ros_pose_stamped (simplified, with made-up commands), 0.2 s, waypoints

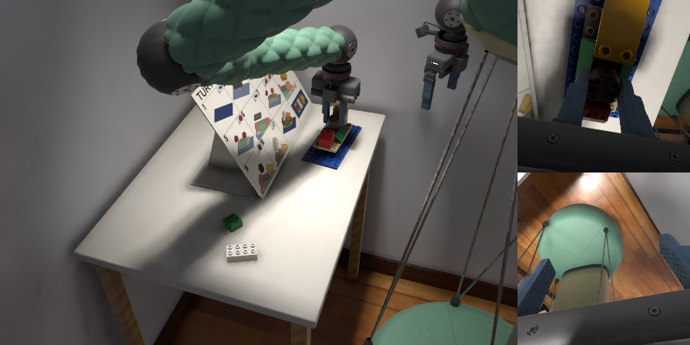R 320 -225 852, 0 0 -100, -1 -100 0, 110. L 509 -59 780, 0 0 -100, -95 -30 0, 30. Base. Camera -154 839 1548, 56 -52 -65, -71 -70 -5
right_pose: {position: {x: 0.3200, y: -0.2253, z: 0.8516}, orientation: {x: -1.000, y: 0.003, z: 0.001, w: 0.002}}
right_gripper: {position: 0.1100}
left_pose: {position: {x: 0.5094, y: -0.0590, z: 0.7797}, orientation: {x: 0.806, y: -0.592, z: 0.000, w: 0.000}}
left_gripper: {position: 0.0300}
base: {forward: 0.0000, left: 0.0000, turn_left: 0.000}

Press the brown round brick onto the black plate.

right_pose: {position: {x: 0.3201, y: -0.2250, z: 0.8517}, orientation: {x: -1.000, y: 0.003, z: 0.001, w: 0.001}}
left_pose: {position: {x: 0.5075, y: -0.0587, z: 0.7775}, orientation: {x: 0.806, y: -0.592, z: 0.000, w: 0.000}}
left_gripper: {position: 0.0001}
